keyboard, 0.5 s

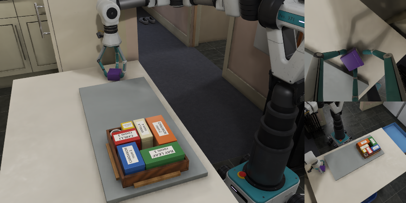R -186 624 1187, 0 100 0, 92 0 39, 63, tips 0 -39 200, 30 17 199, -35 20 200. Base. Camera 645, -1 55 83, 100 1 0

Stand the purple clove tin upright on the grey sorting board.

> x6 index -6 -4 0
